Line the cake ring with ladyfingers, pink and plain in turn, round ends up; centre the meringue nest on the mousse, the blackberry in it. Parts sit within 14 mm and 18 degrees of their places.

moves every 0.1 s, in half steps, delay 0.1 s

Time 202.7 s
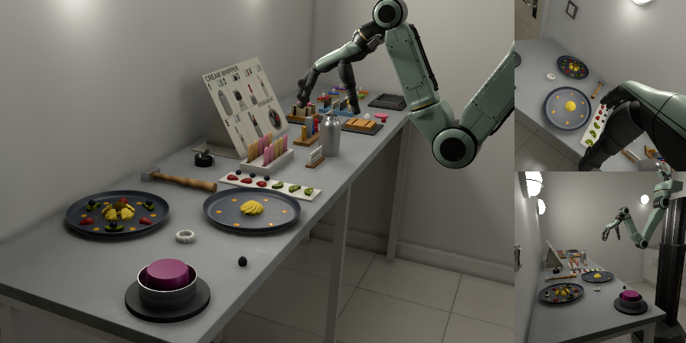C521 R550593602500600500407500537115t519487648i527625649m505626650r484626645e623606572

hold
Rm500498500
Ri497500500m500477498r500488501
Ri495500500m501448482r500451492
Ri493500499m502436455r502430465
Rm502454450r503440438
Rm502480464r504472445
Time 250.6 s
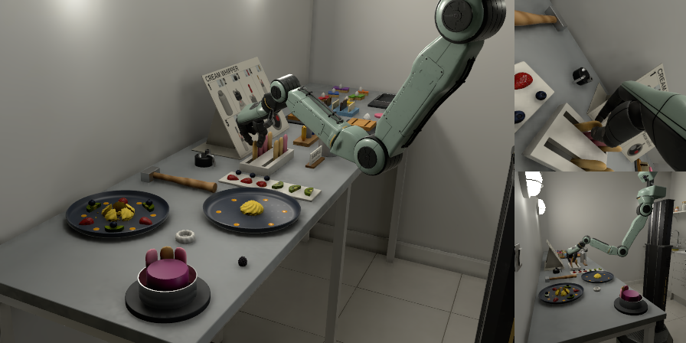C521 R505648691515590540413492549000t520541649i522568651m507552589r487548579e584623600

Rt500504499i500495498
Rt501507498i501493497m501500497r500500497
Rm501500496r500500496
R500498500t501509498i501492498
R500484500m500500496r500500497
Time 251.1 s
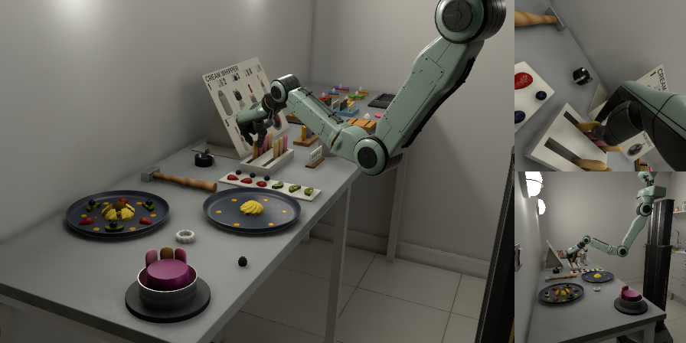C521 R505648691515590540413492549000t520542649i522567650m508552586r487548576e584623600

R500466500m500500496r500500497
R500442500
R499422498m500500496r500501497
R494414487
R491422470
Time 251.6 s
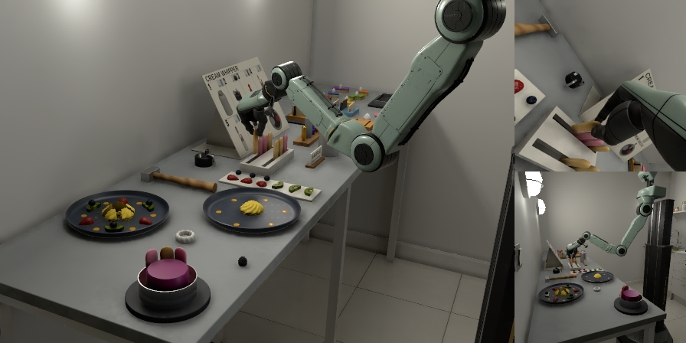C521 R505634691514590541413492548000t520542649i522567651m508552580r487549572e580620603

R484442442500498500500m500501498r500501498
R476466414500496500500
R474484399499496498500
R472492393499496498500
R471498394500496500500
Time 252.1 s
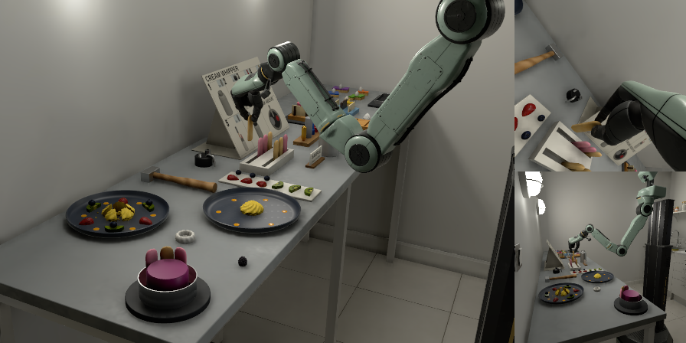C521 R499622670513590541412492546000t520542649i522567651m508553578r487550570e577622595

R471500394499494498500
R471498394499494498500
R471498394497496499500
R471498394498496501500
R472500396500494500500
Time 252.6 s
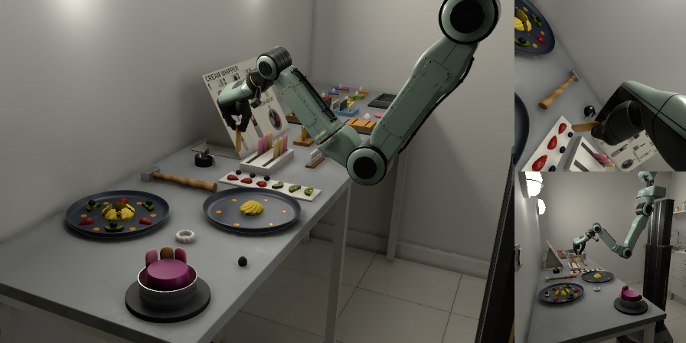C521 R490621641511590542410492542000t520542649i522567651m508553578r487550570e575624583

R472500396
R472500396499496498500
R470498397497494499500
R470500397498494501500
R472500396500494500500
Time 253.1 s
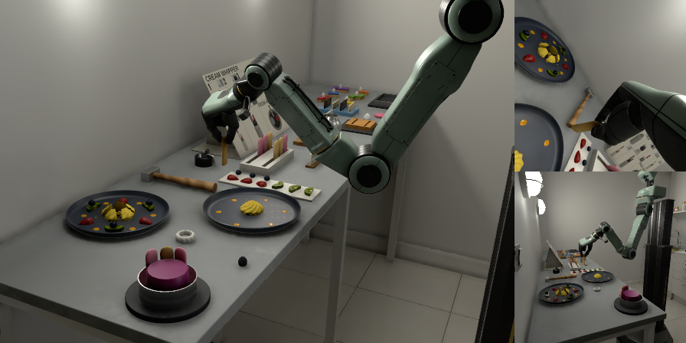C521 R481621609509590542407492537000t520542649i522567651m508553578r487550570e572624571

R472500396
R472500396497496499500
R472500396498494501500
R472500396500494500500
R472500396500494500500
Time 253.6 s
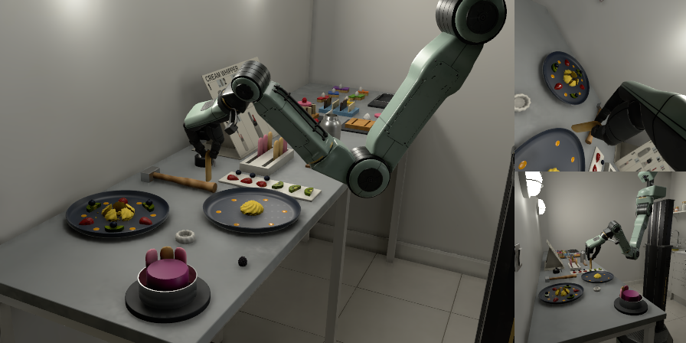C521 R474621583507590543406492533000t520542649i522567651m508553578r487550570e567621560

R472502396498494501500
R472502396497494499500
R472502396499494498500
R472502396500496500500
R472502396498494501500
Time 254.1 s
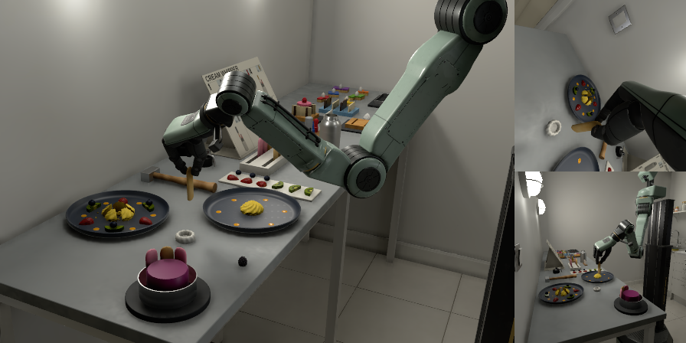C521 R465622554506590543404493528000t520542649i522567651m508553578r487550570e560615547

R472502396498494501500
R472502396498494501500
R472502396498494501500
R472502396498494501500
R472502396498494501500
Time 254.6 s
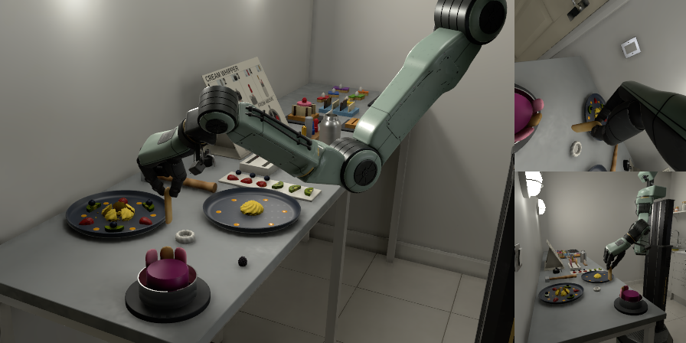C521 R457623524504590543403493524000t520542649i522567651m508553578r487550570e554605532

R474504399
R475504410498496501500
R481502434498496501500
R488500461498496501500
R494500483
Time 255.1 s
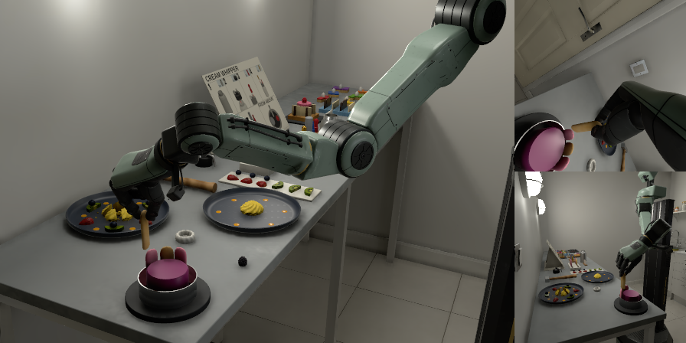C521 R450623500502590544402493520000t520542649i522567651m508553578r487550570e548592521

hold
hold
R500500500498500501500
R500500500
hold
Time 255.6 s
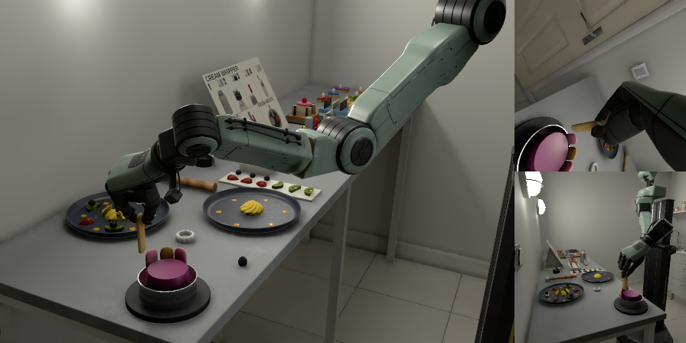C521 R450623500502590543402492520000t520542649i522567651m508553578r487550570e548592520

hold
hold
R501514502501500502500
R502530503500502504500
R502540503
R501542502
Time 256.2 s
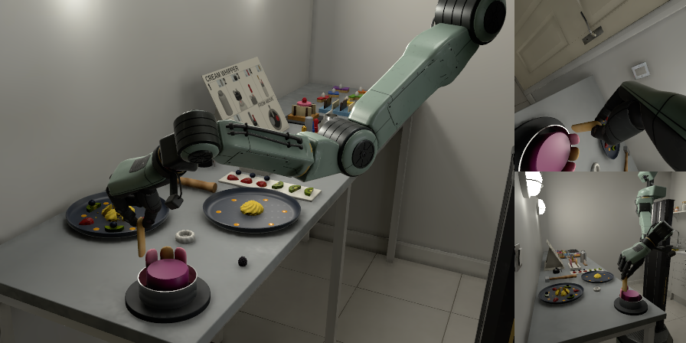C521 R450628500500590543403491521000t520542649i522567651m508553578r487550570e550594521

R503534501
R507526500
R504524500
R503528501
R498532501
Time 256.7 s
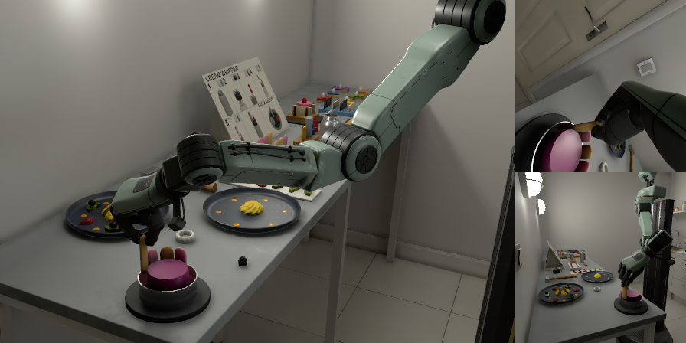C521 R451637500500590543403490521000t520542649i522567651m508553578r487550570e552596522

R498538501
R498536501
R500528500
R500514500
hold
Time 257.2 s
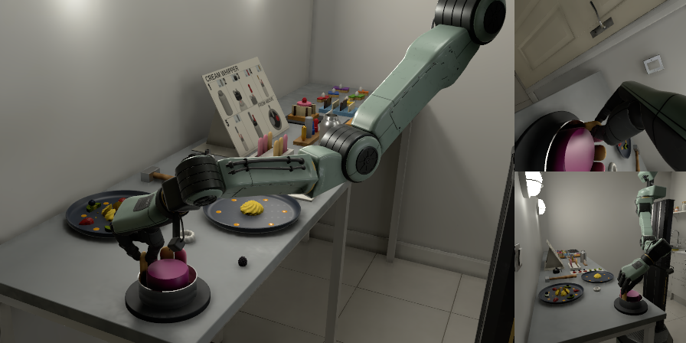C521 R451646500500590543403490521000t520542649i522567651m508553578r487550570e552597522

hold
R500502500t501506498i501494498
R500504500t500502499i500498499
Rt500499500i500501500
hold
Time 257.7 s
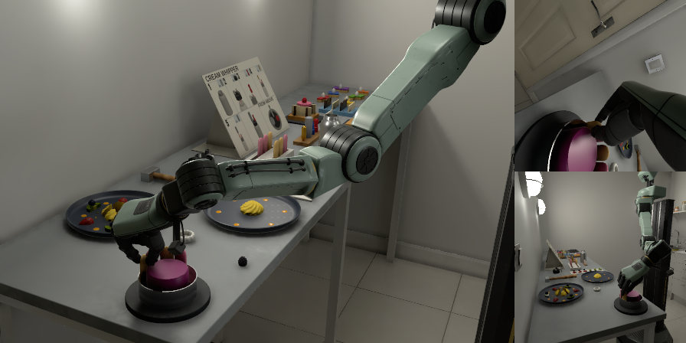C521 R451646500500590543403490521000t519541649i522568651m508553578r487550570e552597522

Rt500499500i500501500
Rt500499500i500501500
Rt500497500i499503500
Rt500495500i499507500m500500502r500499503
Rt500492499i499509499m500499506r500499506
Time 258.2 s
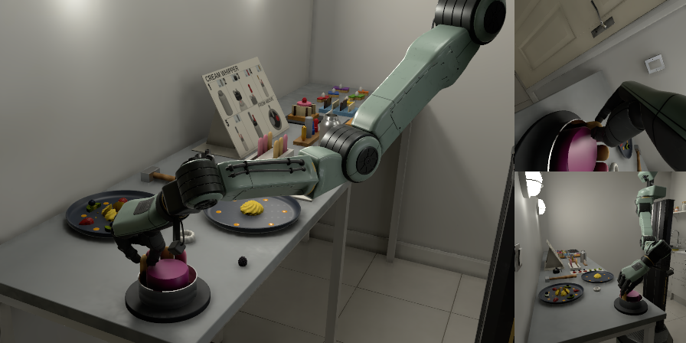C521 R451646500500590543403490521007t519537649i521573651m508553579r487550571e552597522

Rt500492499i499510499m500499505r500499507
Rt500496500i499506500r500499506
Rm500500503
R500490500i500501500r500500502
R500476500
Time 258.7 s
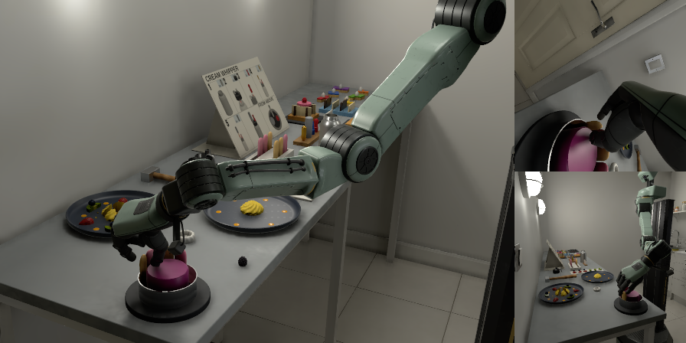C521 R451645500500590543403490521016t519531649i520580650m508552585r487548579e552597522

R503458512t500501500m500500503r500500501
R508444528500502500500
R514450554m499500503
R524468581502504499500m499500502
R528488600501506497500
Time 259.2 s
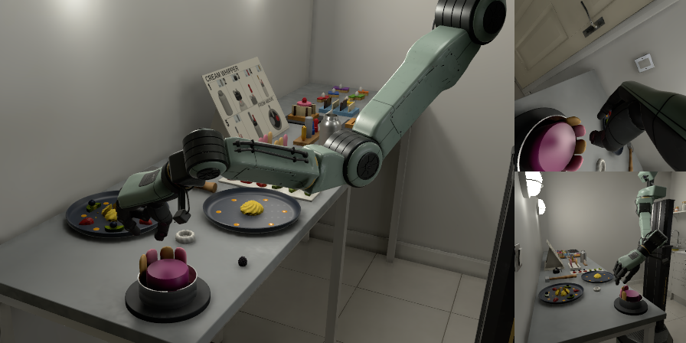C521 R454634511501590543403490522015t519532649i520581650m508552589r487548579e555604529

R528496604
R529498606502504499500
R529498606502506499500
R528498604502506499500
R528498604502506499500
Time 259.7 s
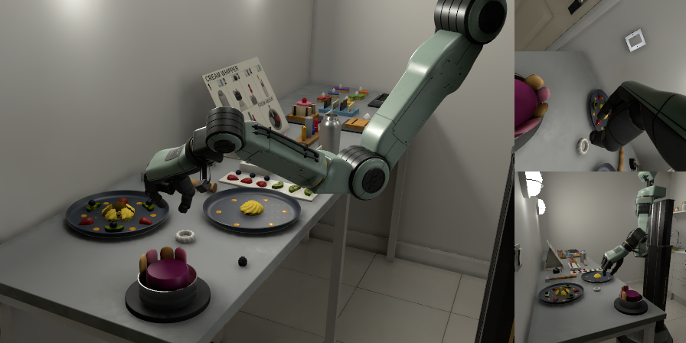C521 R462633540503591542404491526015t519532649i520581650m508552589r487548579e563616544

R528498604502506499500
R528498604502506499500
R528498604502506499500
R528498604
R530498603502504499500
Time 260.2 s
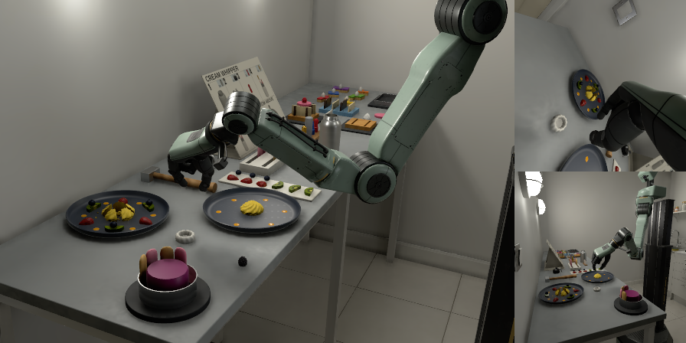C521 R472632572505590542405491531015t519532649i520581650m508552589r487548579e571623557

R530498603502506499500
R528498604502506499500
R528500604500506500500
R528500604500506500500
R528498604502504499500
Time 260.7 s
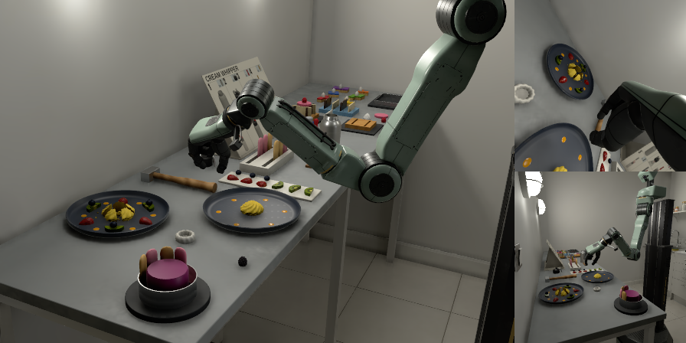C521 R479632598507591542407491535015t519532649i520581650m508552589r487548579e577627568

R528498604502504499500
R530500603502506499500
R530502603
R529502602500504500500
R530502603500506500500
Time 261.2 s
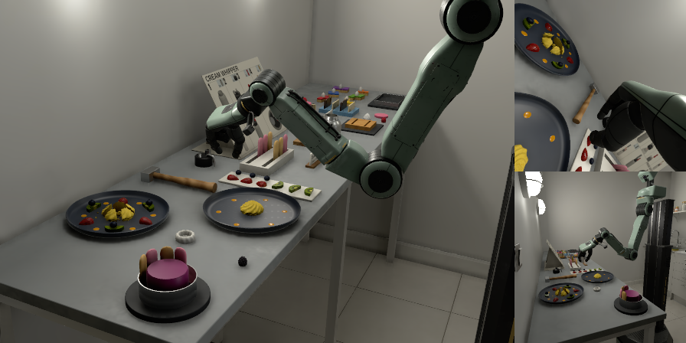C521 R488632627510591541408492539015t519532649i520581650m508552589r487548579e581628577

R528502604501506502500
R528502604
R528502604502504499500
R529504602502506499500
R527504603500506500500
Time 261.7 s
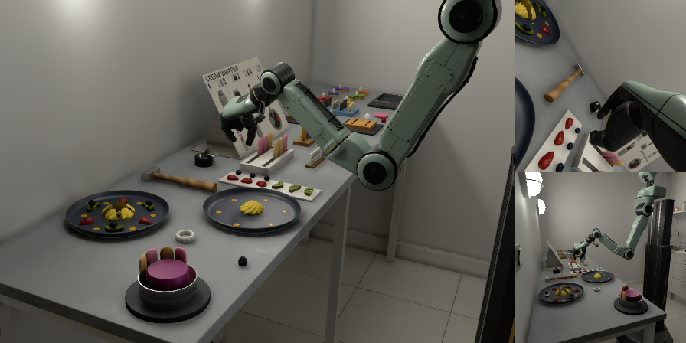C521 R496633656512590541410492543015t519532649i520581650m508552589r487548579e582626587

R528502604500504500500
R530502603503504501500
R529504602503506501500
R529504602
R527508598500504500500
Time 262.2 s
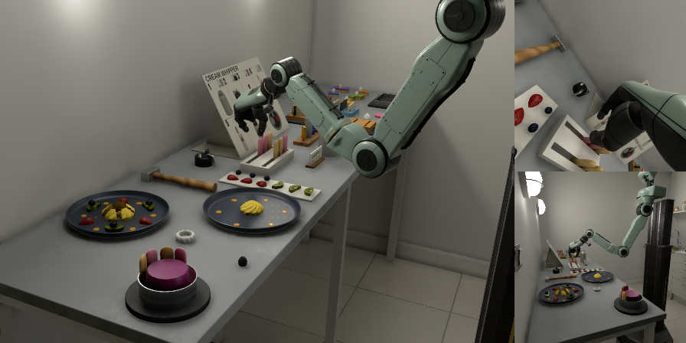C521 R505634684514590540412492547015t519532649i520581650m508552589r487548579e582623600

R525516590500504500500
R518522564503504501500
R510526531503502501500
R502522508
R500510500
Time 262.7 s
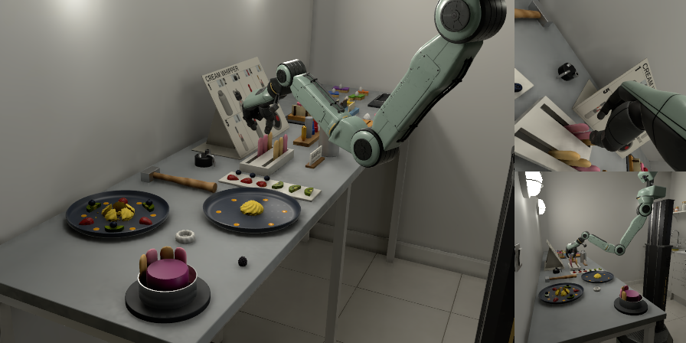C521 R509640699515590540413493549015t519532649i520581650m508552589r487548579e582620606

hold
hold
hold
R499516498t500503500i500498500
R499530498t500506500i500495500
